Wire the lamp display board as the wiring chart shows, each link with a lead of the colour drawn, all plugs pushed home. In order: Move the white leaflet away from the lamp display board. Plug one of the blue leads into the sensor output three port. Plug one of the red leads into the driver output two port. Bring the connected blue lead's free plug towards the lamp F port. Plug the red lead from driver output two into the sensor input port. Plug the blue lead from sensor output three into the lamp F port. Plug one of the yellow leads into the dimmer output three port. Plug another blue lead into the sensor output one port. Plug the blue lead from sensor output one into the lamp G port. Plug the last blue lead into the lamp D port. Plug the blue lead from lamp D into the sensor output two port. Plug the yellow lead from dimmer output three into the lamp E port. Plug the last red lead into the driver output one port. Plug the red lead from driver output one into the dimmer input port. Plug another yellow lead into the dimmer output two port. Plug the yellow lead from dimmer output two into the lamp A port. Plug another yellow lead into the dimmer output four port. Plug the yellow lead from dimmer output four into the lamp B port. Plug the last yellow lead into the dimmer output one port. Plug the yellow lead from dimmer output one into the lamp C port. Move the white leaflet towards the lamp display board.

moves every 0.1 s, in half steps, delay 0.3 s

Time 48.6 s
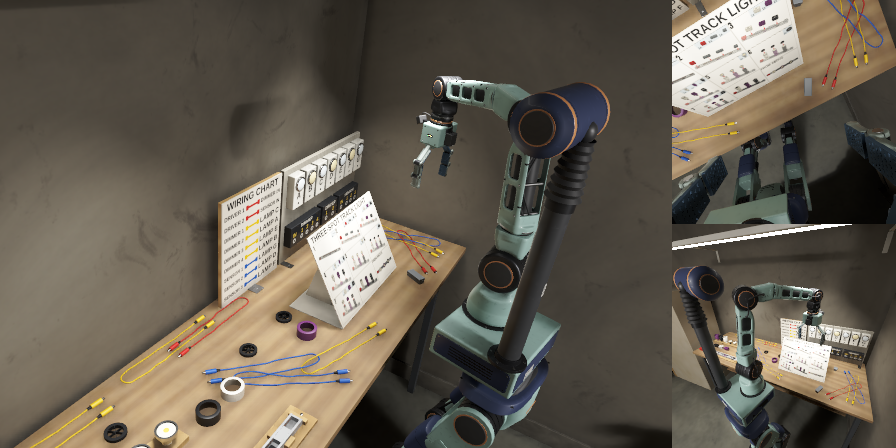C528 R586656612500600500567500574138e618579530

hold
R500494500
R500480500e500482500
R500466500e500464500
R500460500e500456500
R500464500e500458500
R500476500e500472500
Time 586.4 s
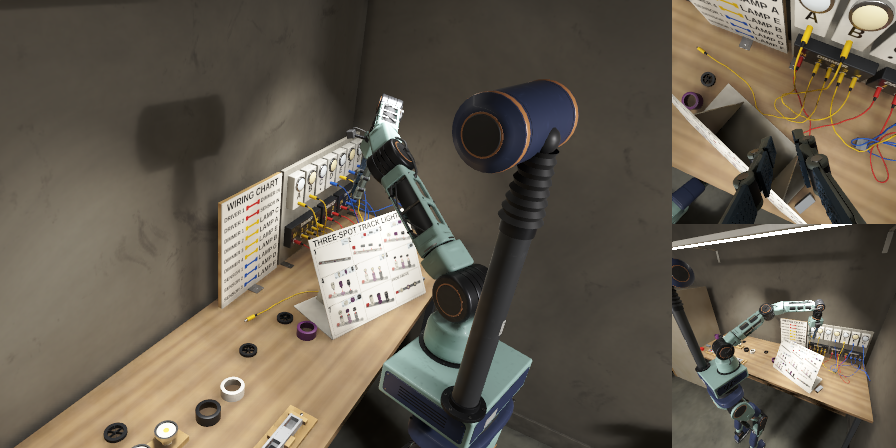C528 R536677630478598497486500599025e545619545

B502495500
B506489500
B510481500
B512474499
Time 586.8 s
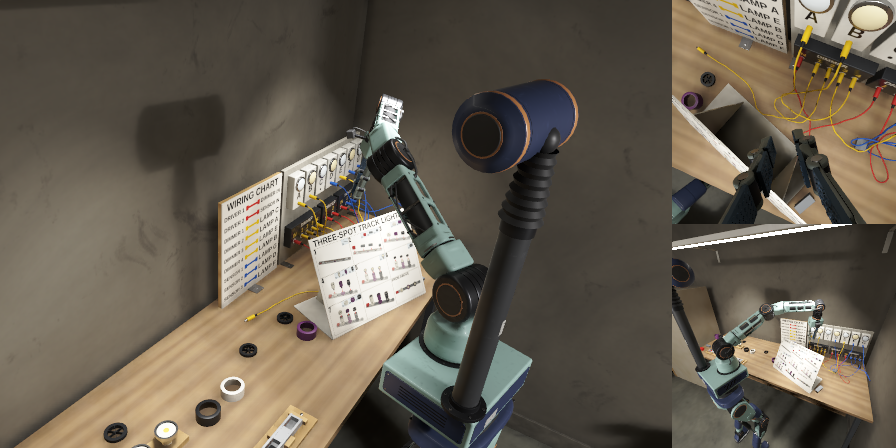C528 R536677630478598497486500599025e545619545

B514470499
B515469499
B515470500
B513474500
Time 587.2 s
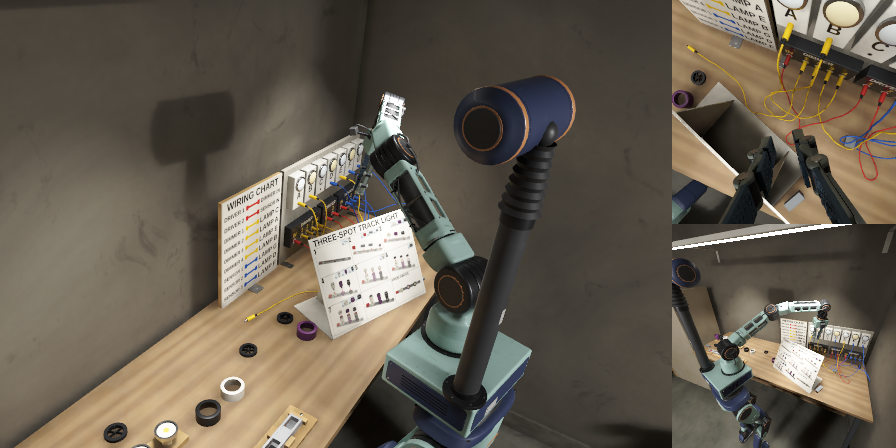C528 R540677642478598497486500599025e549619557

B510480500
B506486500
hold
hold
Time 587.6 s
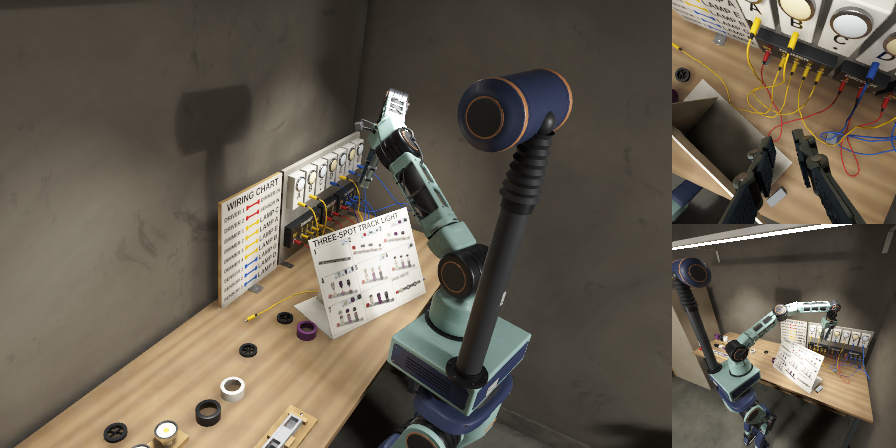C528 R543677654478598497486500599025e552619567

hold
R500500500
hold
hold
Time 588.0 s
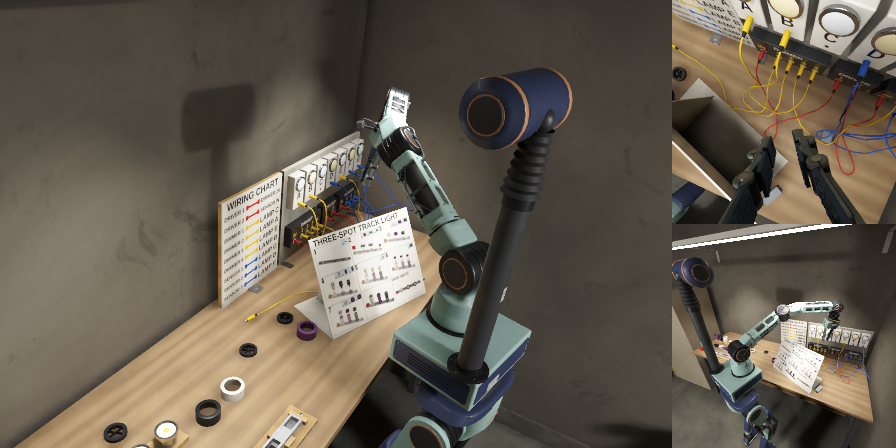C528 R544677656478598497486500599025e553619571

hold
R483512481500496498500
R467528461501492494500
R446540441501488492500
R440546430502484490500e426490429
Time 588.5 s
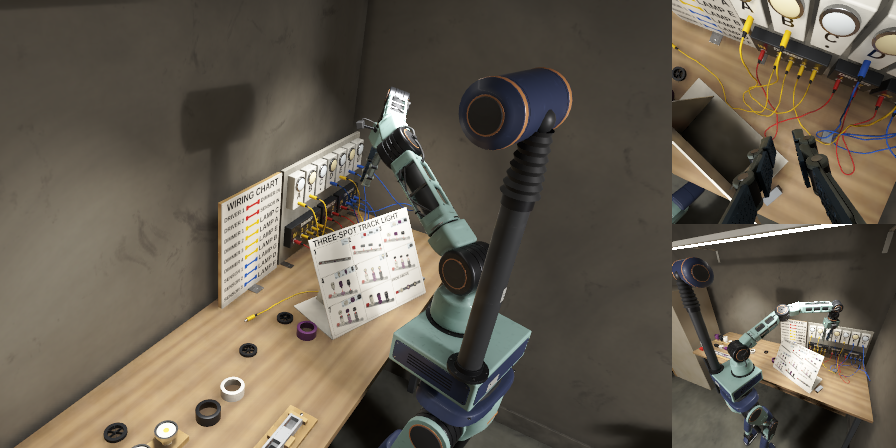C528 R544678656478598497486500599025e551618569

R432554420502482488500e422494420
R427556415502482488500e428498417
R427558413502482490500e438500419
R427558413501482494500e446504422
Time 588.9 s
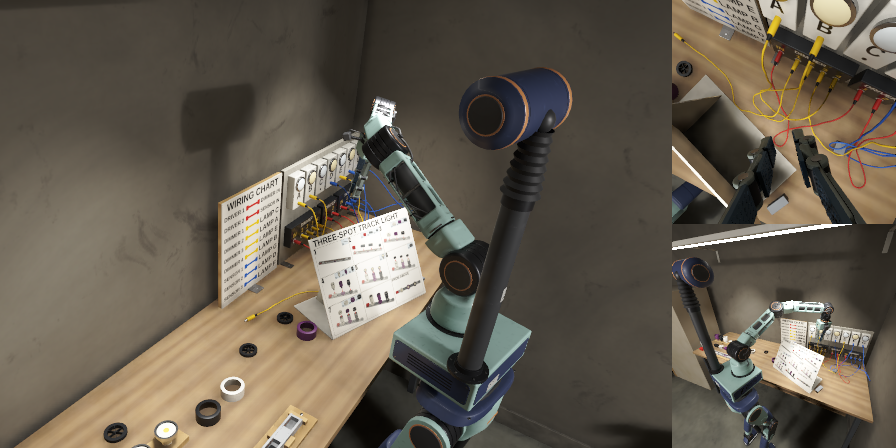C528 R532687642484599496476500597025e536615554

R427556415501482496500e455506428
R423560412500480498500e461506429
R425558414498482500500e467508437
R425558412498482502500e472510442
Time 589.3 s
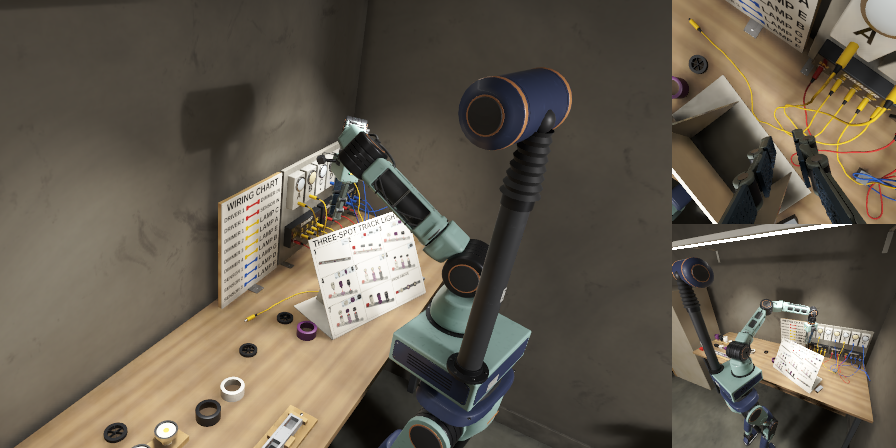C528 R516699624490599497463500593025e524616537

R427558415495482503500e477512449
R425558412495482507500e482512458
R427556415491482513500e488508469
R425558412487482516500e489510482
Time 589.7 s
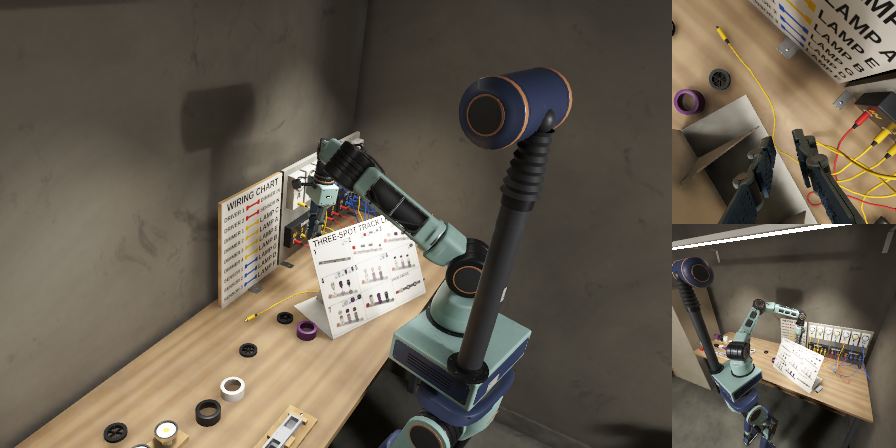C528 R499713605490599494450500587025e517618524

R425558414484482519500e491514494
R425556414482482521500e491518502
R433550422484484521500e493518507
R443542434486486520500e492520509
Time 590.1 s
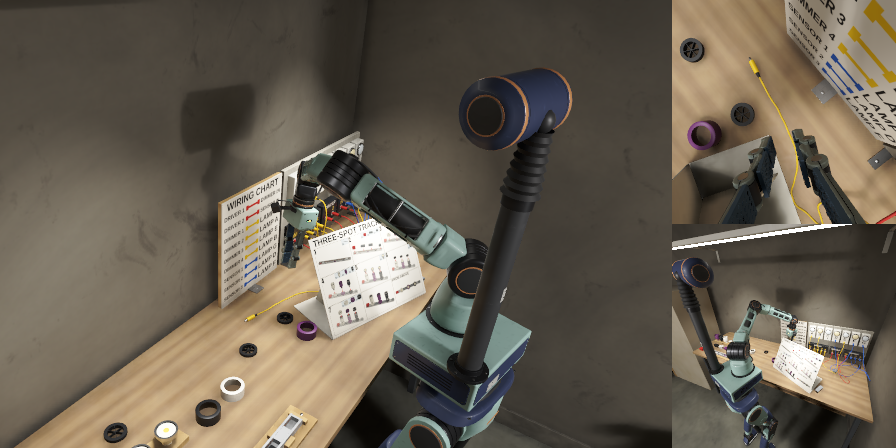C528 R482725586483597485439501579025e515621519

R456532451489490514500
R468524465492492511500
R485512483495496505500
R495502495
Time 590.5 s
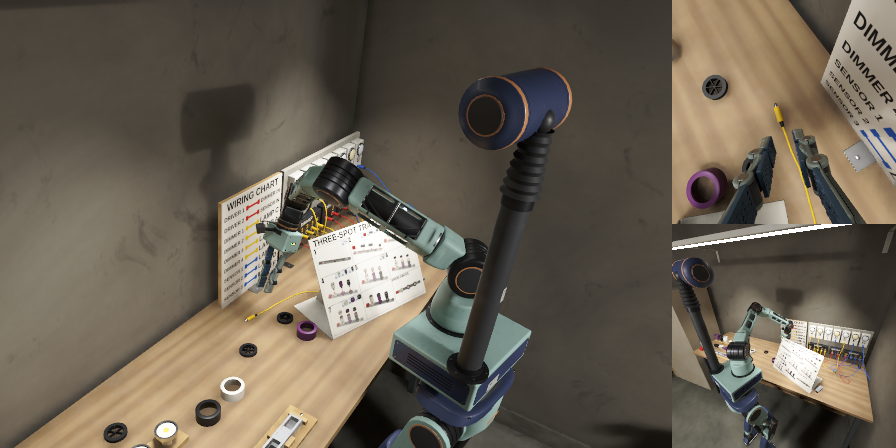C528 R470735572473592473431500572025e513624520

hold
hold
hold
hold
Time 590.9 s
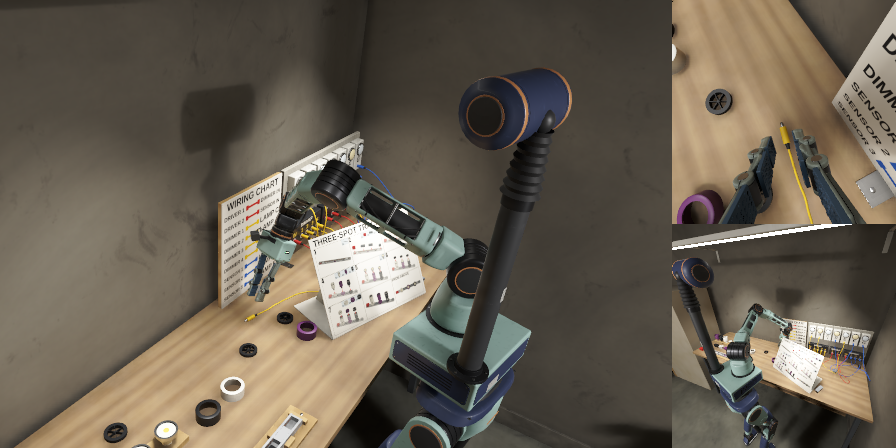C528 R465738567470590469428500569025e513626521

R500500498
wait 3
R497522495500498500500
R494546491
R494562489500498500500
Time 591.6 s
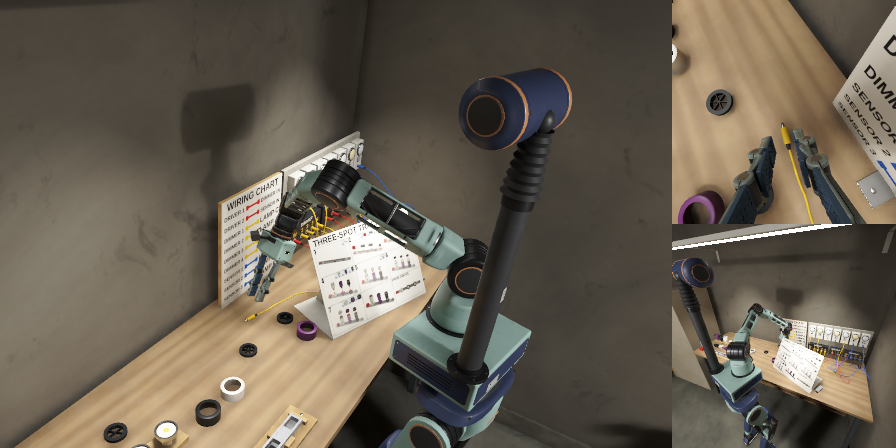C528 R466738567470590469428500570025e513626521

R494560491500498500500e487540506
R495548495e487536502
R496534497
R498524498
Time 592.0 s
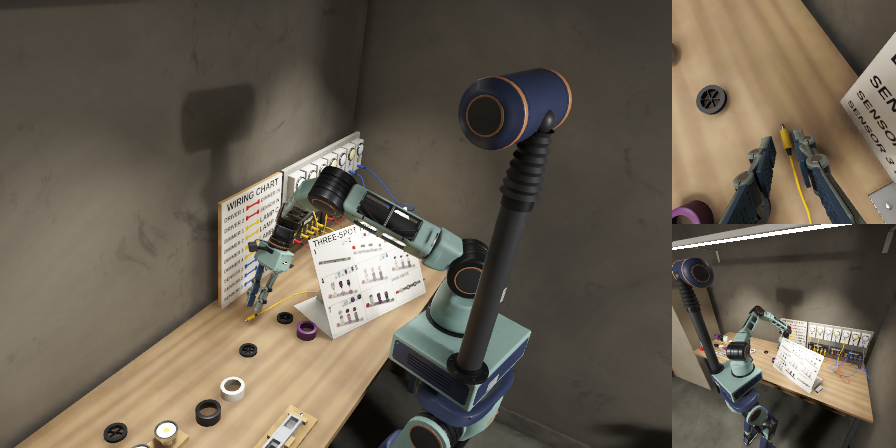C528 R464748565470590468427500568025e511630522

R500516500
R500508500
R500508498500500500500
R500508498500500500490
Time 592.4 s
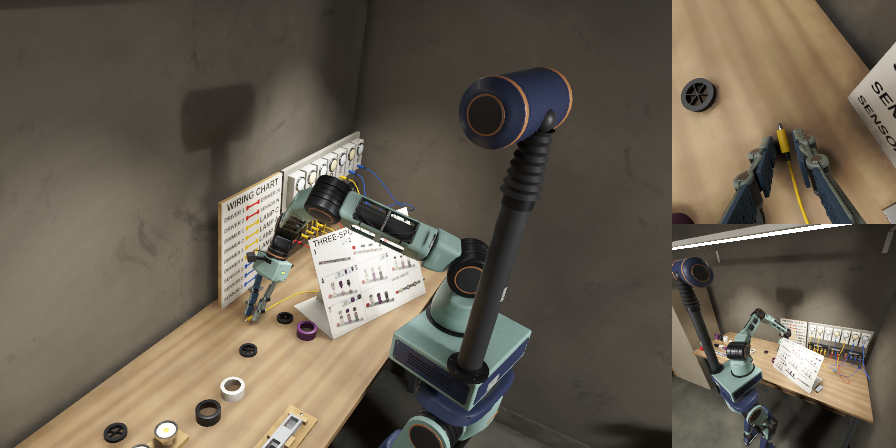C528 R464754564470590468427500568025e509637523

R500508498500500500490
R500508500500500498490
R500508500500500498490
R500508498500500500492
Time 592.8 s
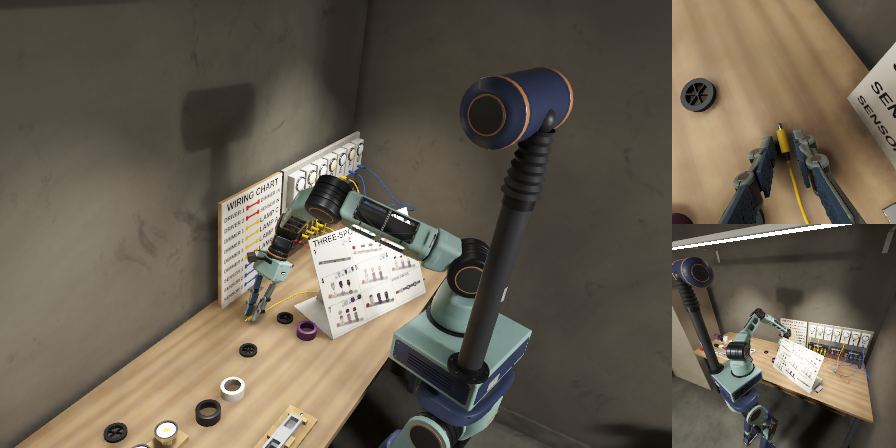C528 R464754564470590468427500568020e509636523

R502506498500500500488
hold
hold
hold
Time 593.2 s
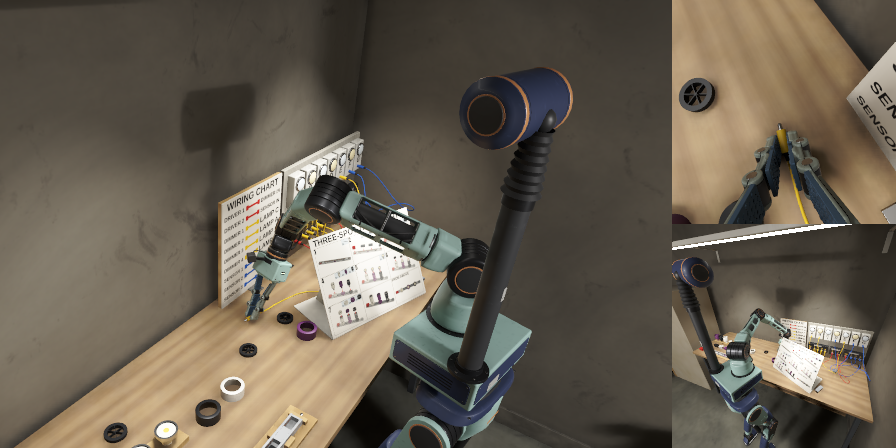C528 R463755564470590468427499568011e509636523

R502506498
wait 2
R502480498
R502450498
R500422500e512454482
R500412500e514452480
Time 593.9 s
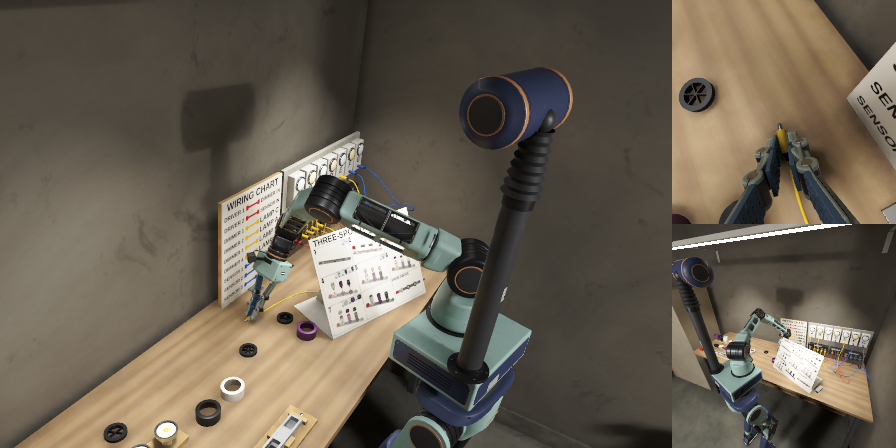C528 R463755564470590468427499568010e509636523

R498408500e518448481
R500410500e519450485
R505410507498502498500e521454488
R509412516501504496500e522456490
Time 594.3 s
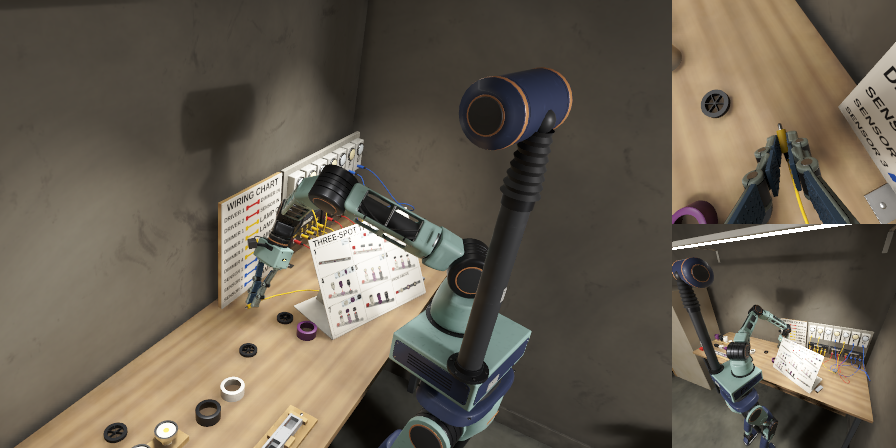C528 R464738564470590469427499568010e513624518

R518414532503508493500e524458492
R528420546506514491500e521466496
R540426569509522487500e516474501
R551432585512528482500e513484509
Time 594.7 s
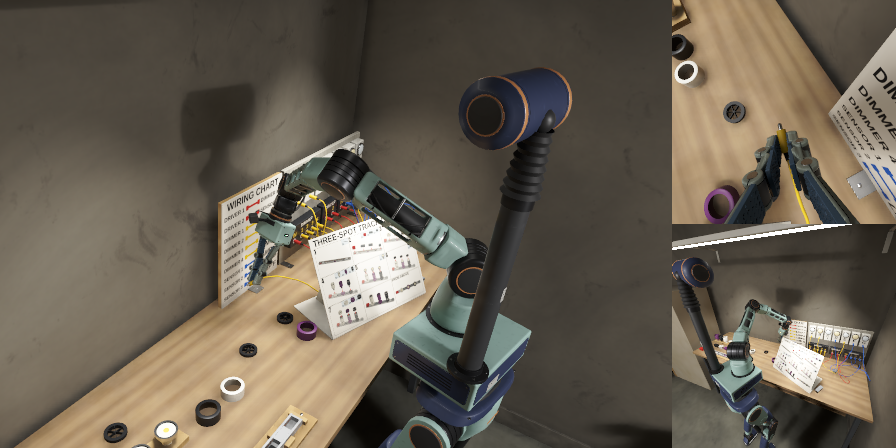C528 R465720566470591470428500570010e516616516

R557440594512530480500e507494516
R561446599512530482500e504502523
R560454601511532484500
R564462604511534486500
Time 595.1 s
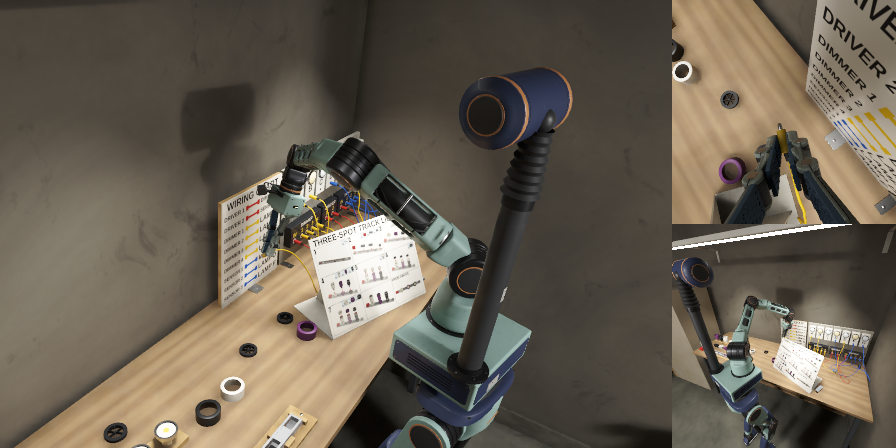C528 R473704580475595480440501580010e520610516

R565472608509536487500e506516556
R565482608505534493500e508524567
R567492610503536496500e514526578
R567496608500536500500e523526582
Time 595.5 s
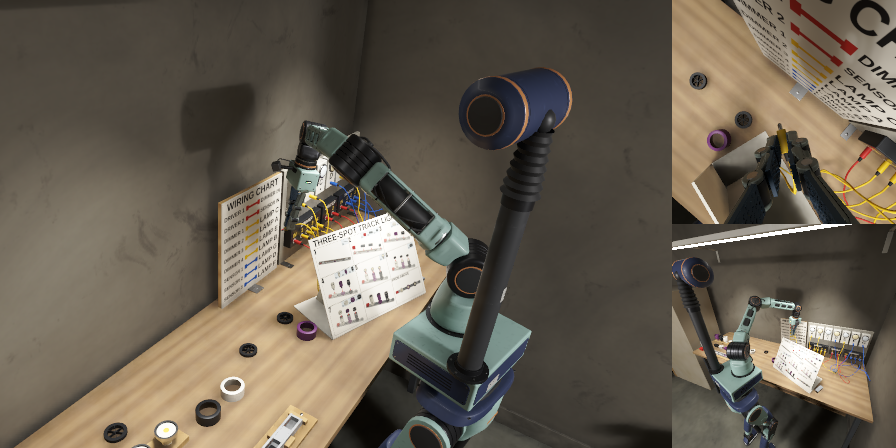C528 R487693602484599493462501592010e522610523

R567498608502536502500e531526585
R567496610503536505500e539524583
R565490610504536509500e546522580
R563484608505534515500e554516578
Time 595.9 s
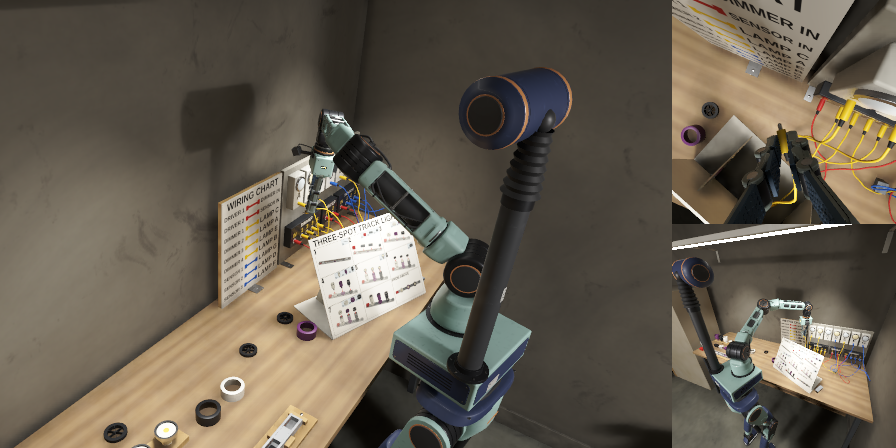C528 R502690625487599498488501599010e525616540

R563478608506534520500e563512573
R565474610508536522500e570512568
R563472606508536524500e575512563
R556472602508532524500e578518560
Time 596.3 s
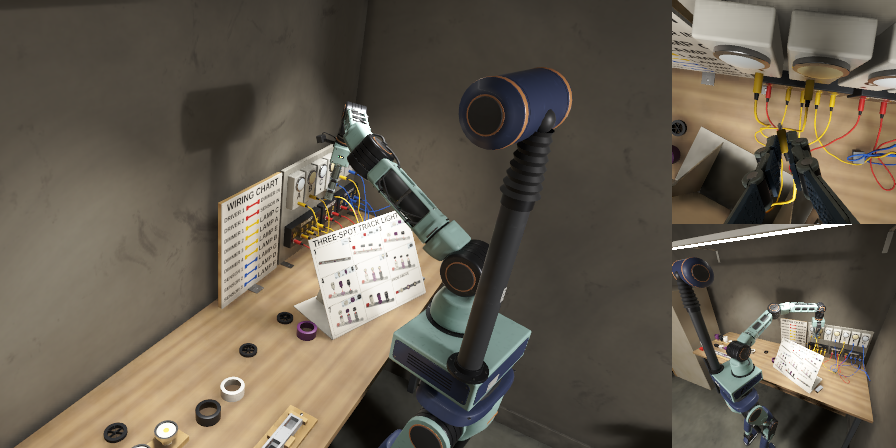C528 R518688652480598504518499598010e539622563

R540478591508528520500e571524552
R518488577507522516500
R490498555506512509500
R471506533
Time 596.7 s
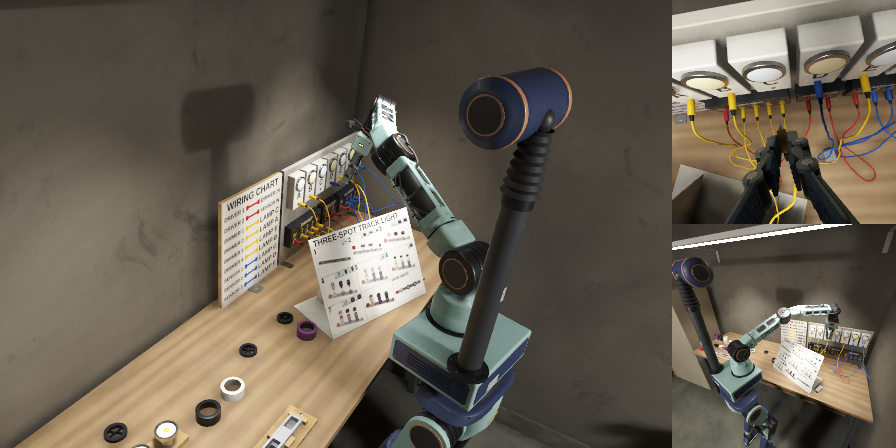C528 R530683672469594514540500592011e553626574

R475506514
hold
hold
hold
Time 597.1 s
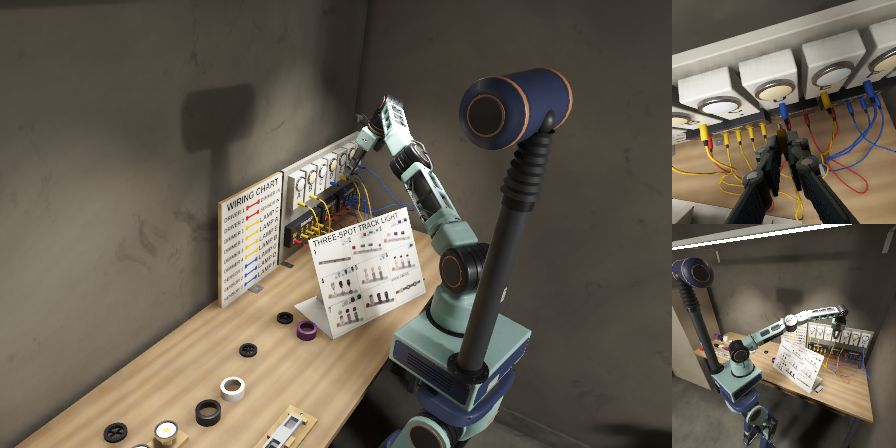C528 R530683684464591520549500587011e566635584

R486514487
R475530473
R464542456
R461548450
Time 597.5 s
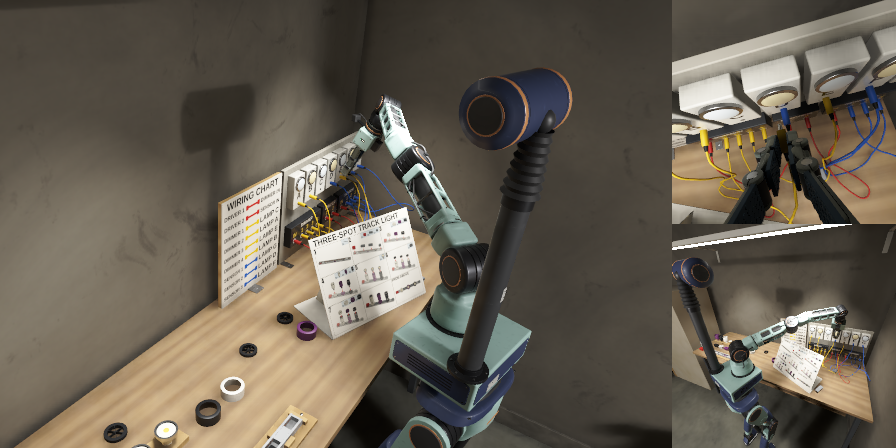C528 R529682684463591521549500587011e566635584

R462546452498500498500e433490455
R466538465
R472526485498500498500
R477512502
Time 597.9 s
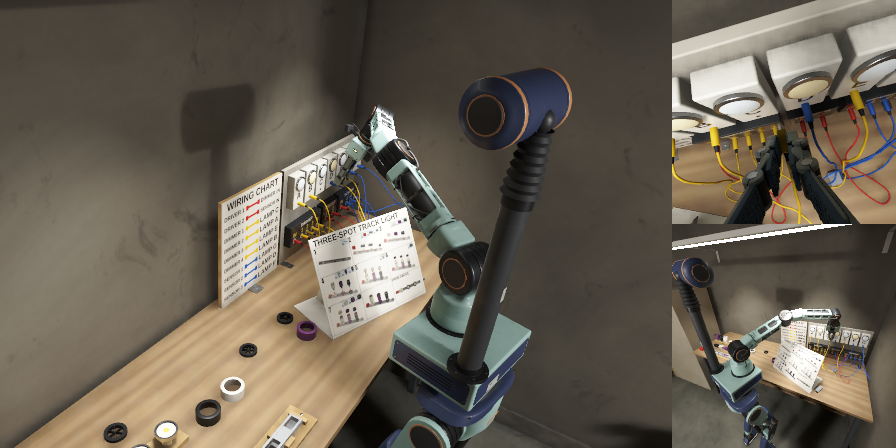C528 R522691676463590521549500587010e550628573

R484504507
hold
hold
hold
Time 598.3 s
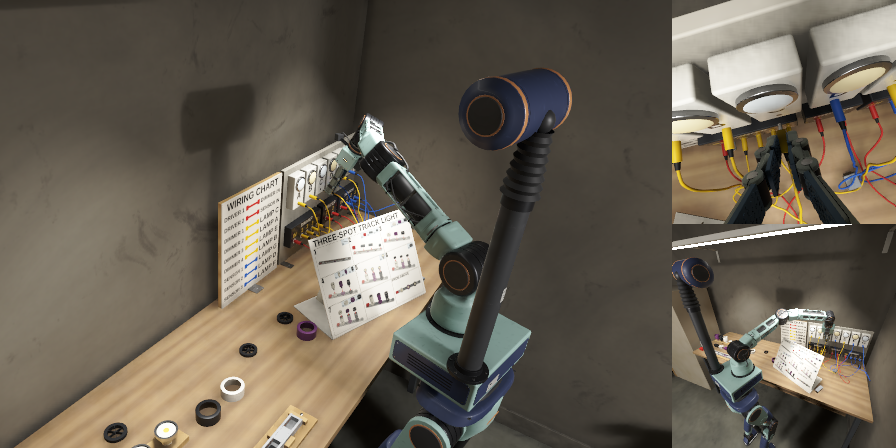C528 R515696672464591520549500587011e544630570

hold
R498500502
R493500505
R491500506
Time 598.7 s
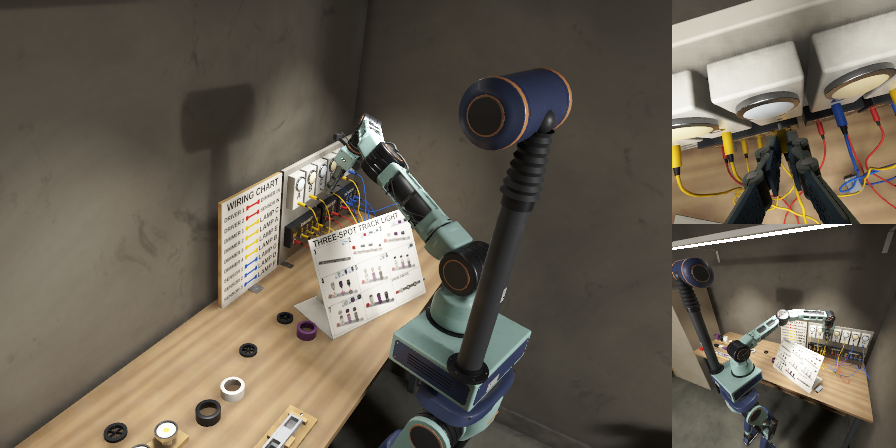C528 R515696673464591520549500587011e544630570

R491500506
R491498504
R487498506
R484496507
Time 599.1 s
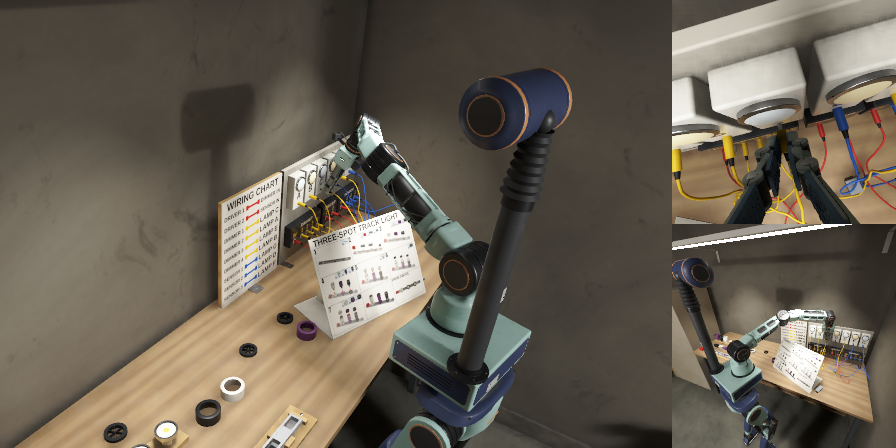C528 R514697674464591520549500587011e545632572

R482496509
R480496510502500502500
R480496510
R480498510
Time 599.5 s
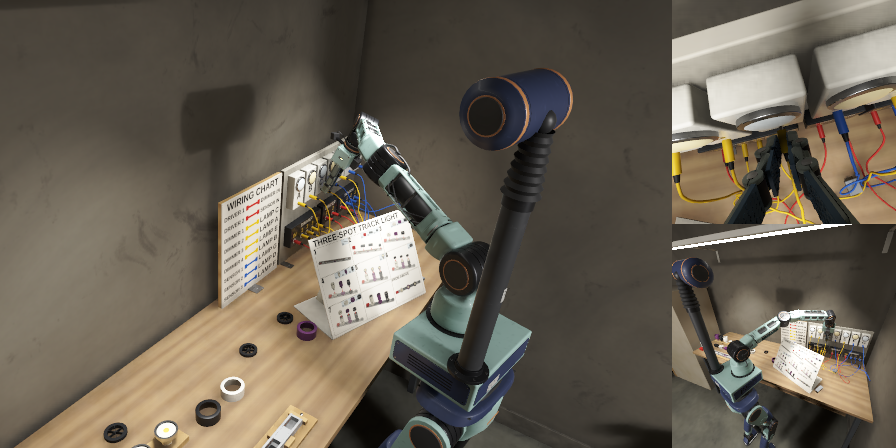C528 R513696674465592519549500587010e546633573

hold
hold
hold
hold
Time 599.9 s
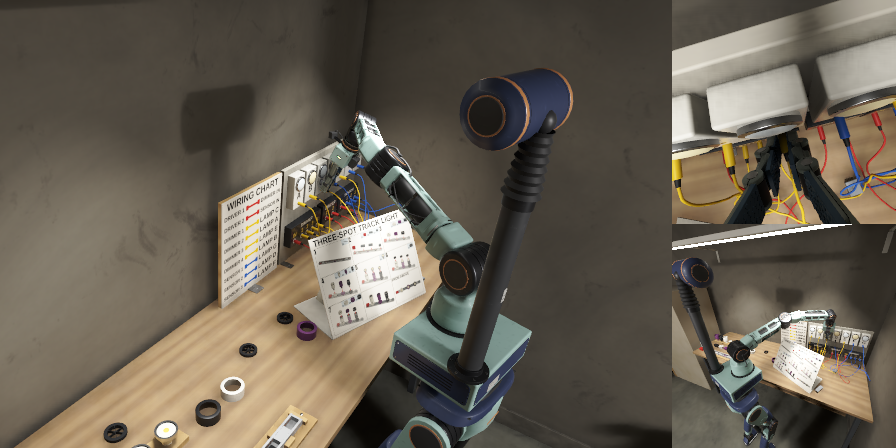C528 R512696675466592519549500587010e547635574

hold
R491498502
R498500500504500503514
R498500500
hold
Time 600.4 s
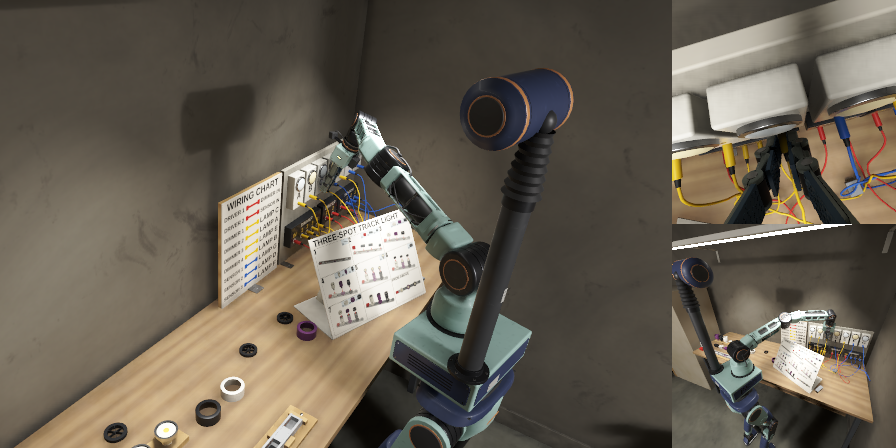C528 R512696675465592519549500587010e547635574

hold
R504496499
R509478494
R516458489500500500532
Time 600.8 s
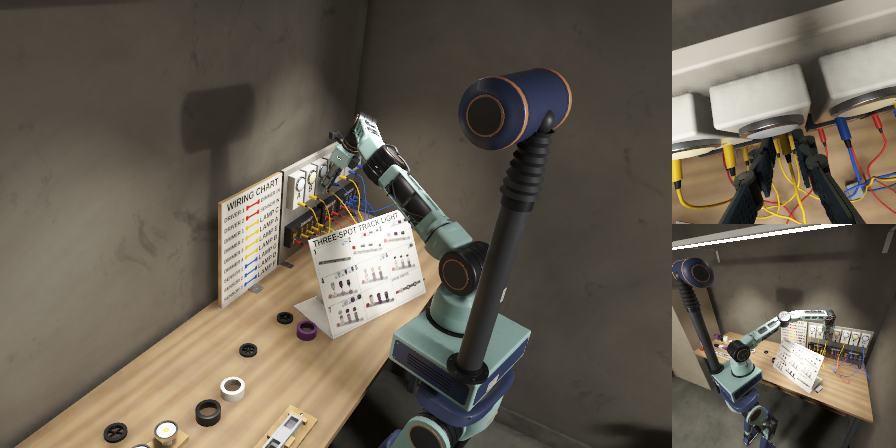C528 R512696675464591520549500587025e545633573

R522444482498496498500
R525446474495492493500
R523464464492484486500
R519484455490474480500e502500500
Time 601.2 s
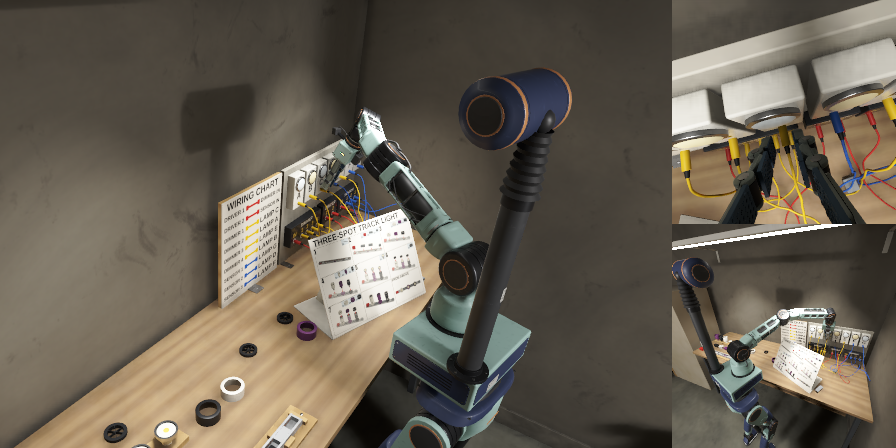C528 R514690673464591520549500587027e545629571

R517496444488466475500e493510505
R520500437485462473500
R521498433486458475500
R522498429488456477500
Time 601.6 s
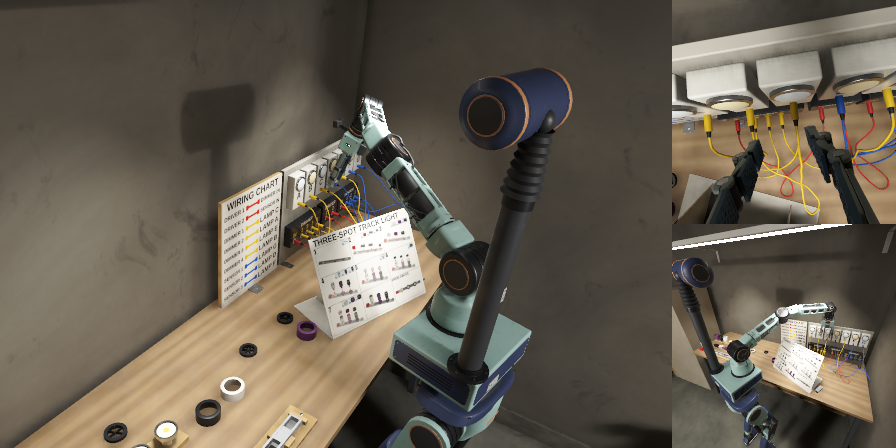C528 R519683665473596510535500594057e547625570

R521498423489454482500
R524498419491452484500
R524496419490450488500
R523496423486452489500e471482458
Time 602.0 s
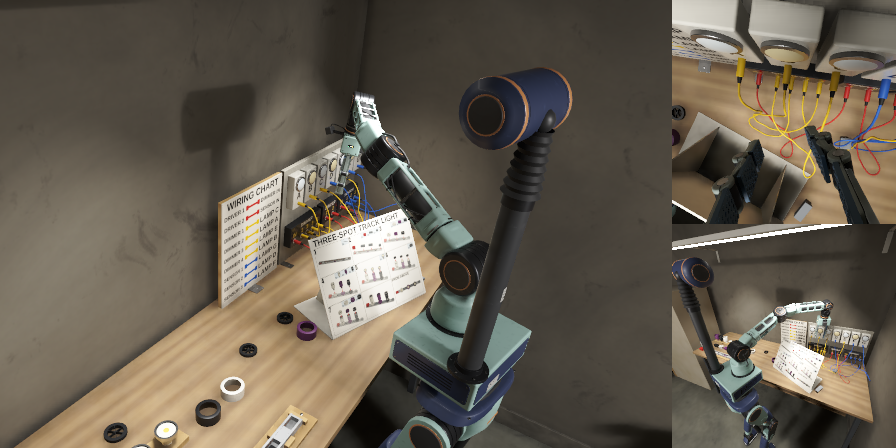C528 R524683648490599495501505600057e541623564

R522498427480456486500e479496474
R521498431477458483500e482506486
R520498437473460481500
R519498441470464478500
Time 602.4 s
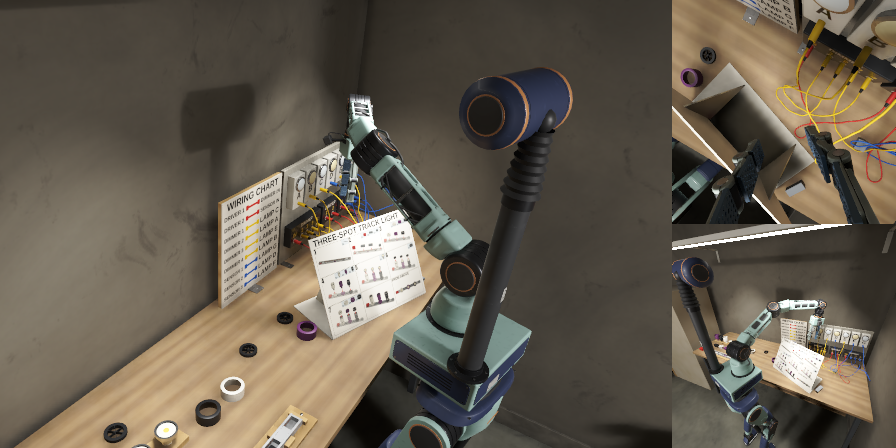C528 R529682631503599484467516593057e534618554

R516498450473470481500
R512500458477474483500e497506504
R511498465482480486500
R508498477485486491500
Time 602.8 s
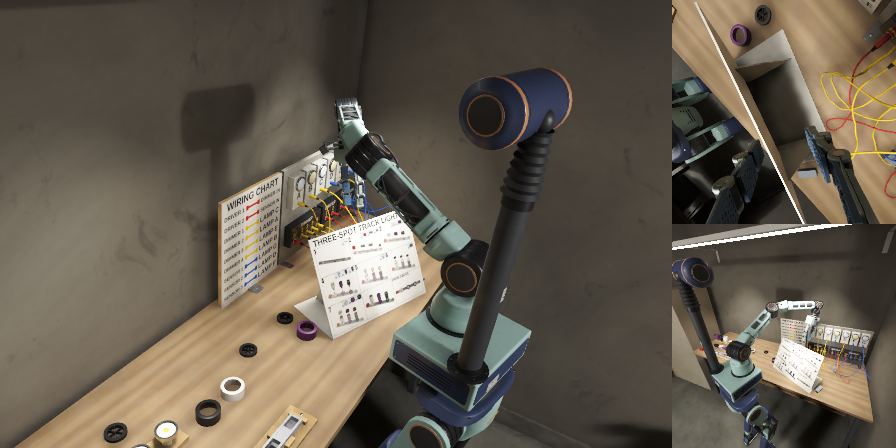C528 R533682620520593470450536579057e532620553

R504500489
R501500496498498498500
R500500498
hold
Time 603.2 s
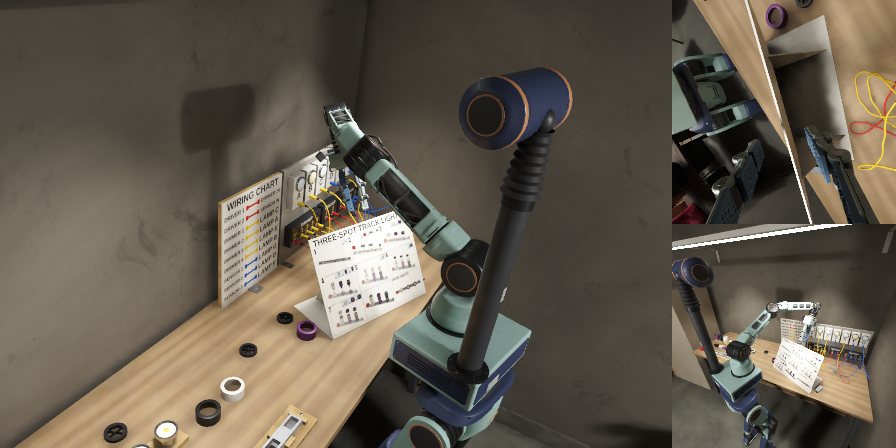C528 R534681613532587463443549566057e531621553

hold
hold
R508522491
R516544483
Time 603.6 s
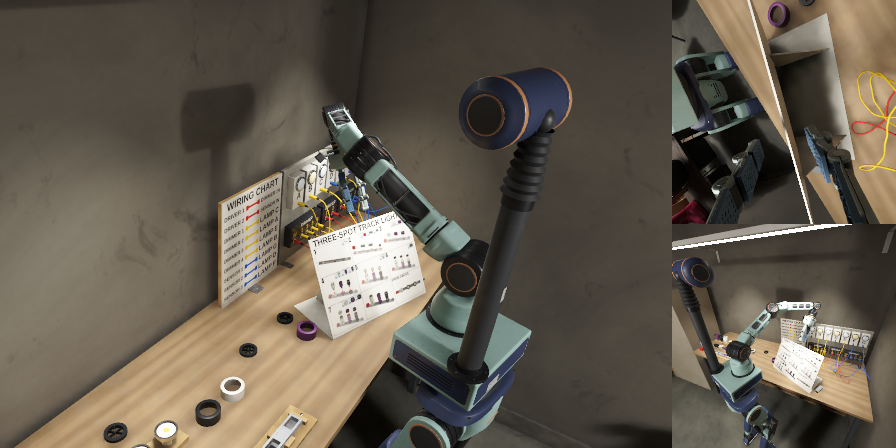C528 R534681613533587463443549566057e531621553

R519554477
R519552477
R518546481e485504483
R513536486500498500460e486508487
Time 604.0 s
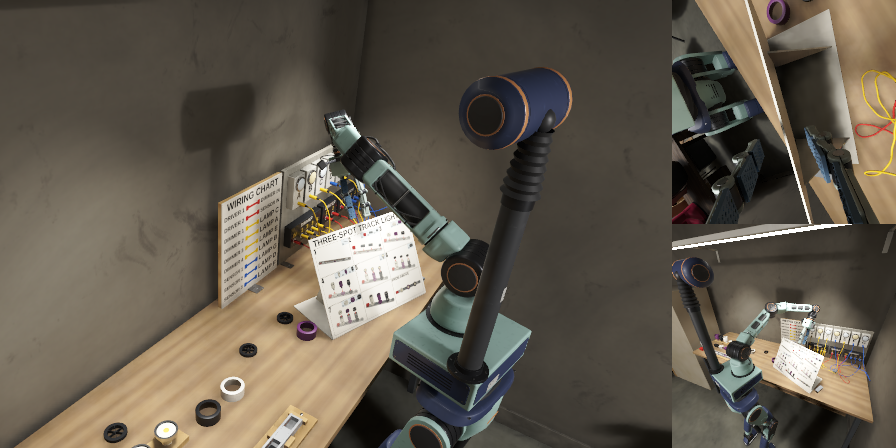C528 R537689610532587463443549566057e528620549

R505518493500500500460
R500504498500500500460
R502500500500500500460
R500500500500500500465
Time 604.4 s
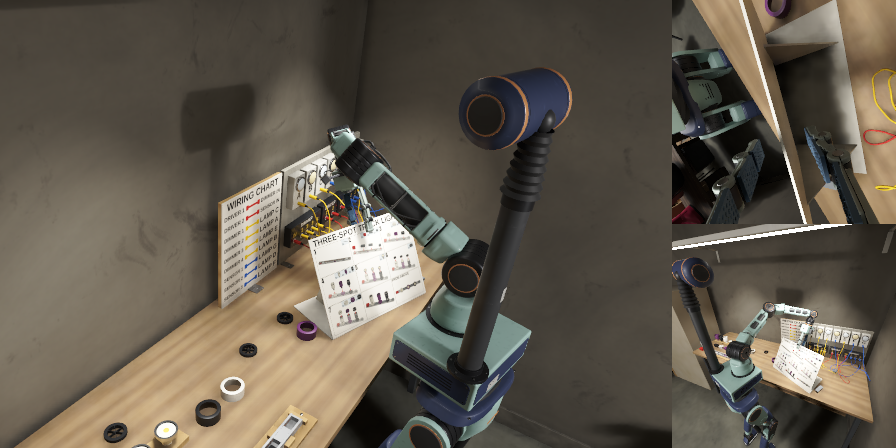C528 R540697607533587463443550566053e526621547

hold
hold
hold
R500496500
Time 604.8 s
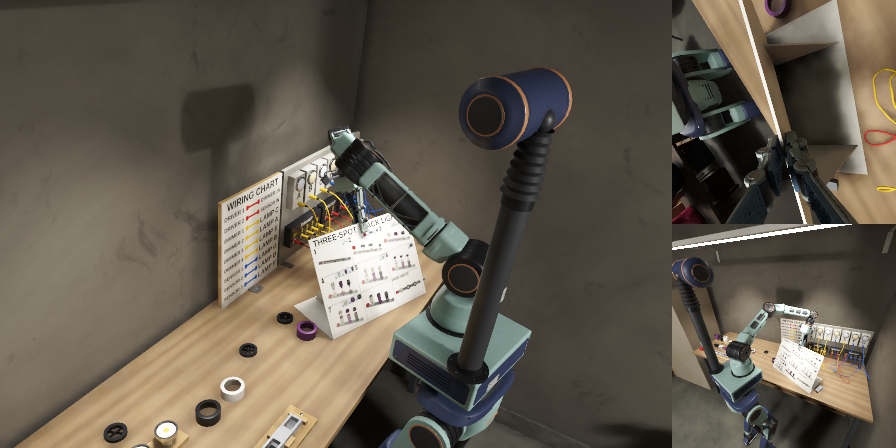C528 R540697607532587463443550566003e526621546

R498478502500498500500
R491460504500496500500
R471466515500486500500
R450482527500474500500
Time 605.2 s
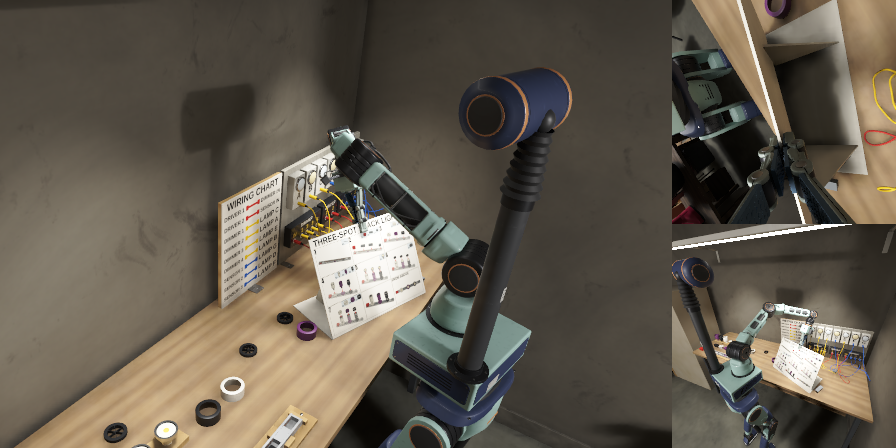C528 R540696607533587463443550566002e526621546

R448494537498464500500e493534517
R464500540500462500500
R484514532500470500500
R497524518500482500500
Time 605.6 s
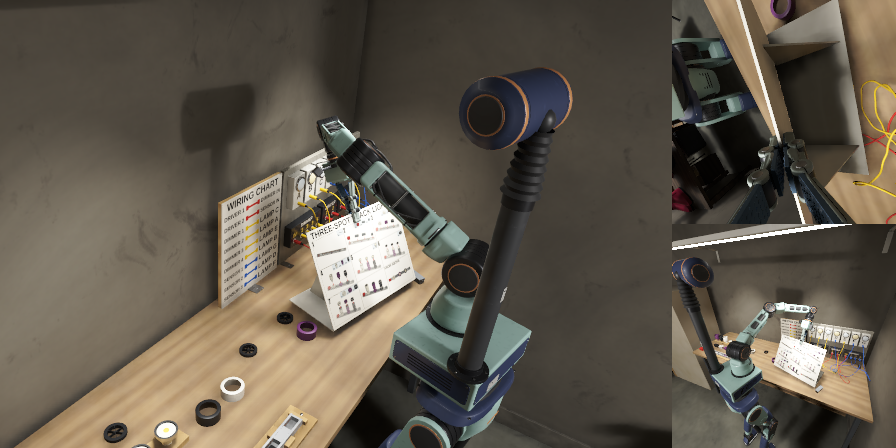C528 R531690612539587469432549554002e526623549

R501524506
R502520502500498500534
R502510498
hold
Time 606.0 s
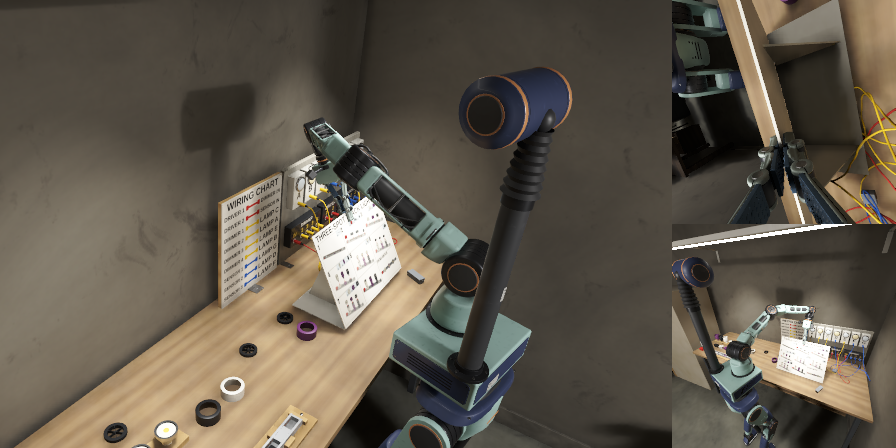C528 R529694617543587476424549543002e525626550

hold
hold
hold
R498498502
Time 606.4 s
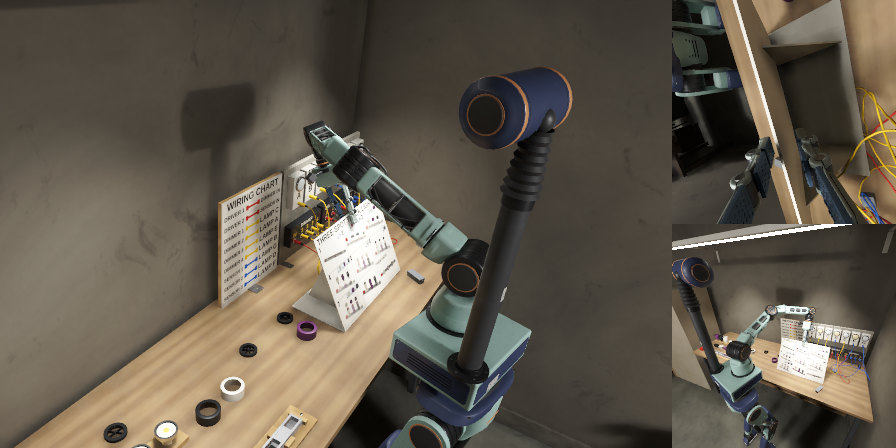C528 R529696617543587476424549543040e525627550

R491482504
R482464509
R475444516
R472436517501500504500
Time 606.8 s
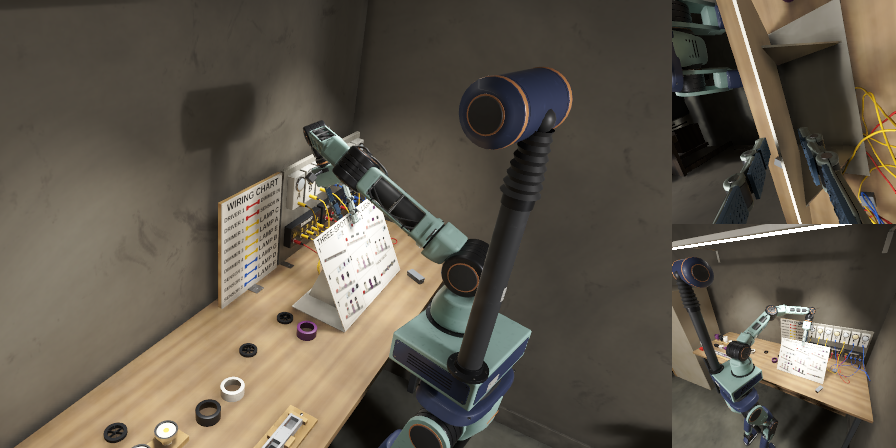C528 R528694617543587476424549543040e525627551

R477434514506500511500
R484440507509502516500
R489448504509502518500e509462483
R493466503506500513500e505472483
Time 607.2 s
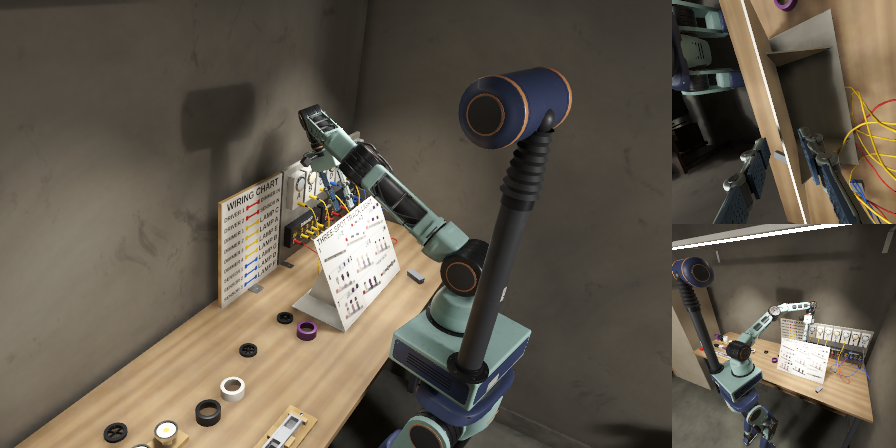C528 R523683620541588477423547543040e529627555

R497484504505500507500
R500496502502500502500
R500500500
hold
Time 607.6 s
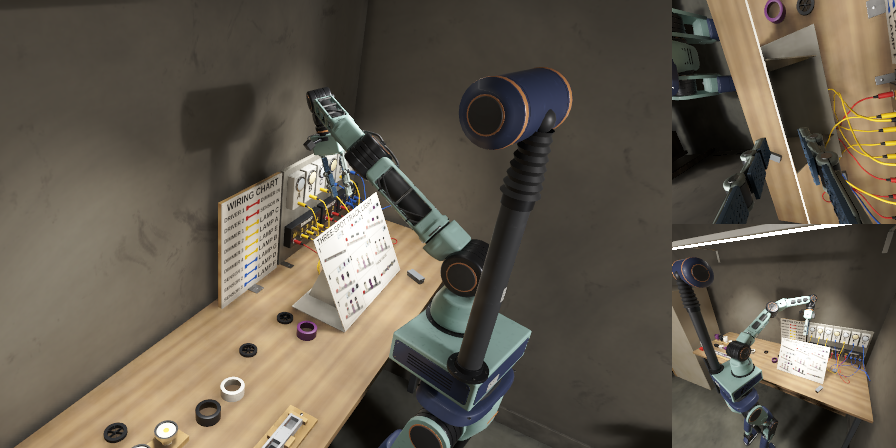C528 R521673621531593482419536546040e532619553

R500500500500502500505
R503500507504510503500
R506500513505520505500
R508498520509530508500
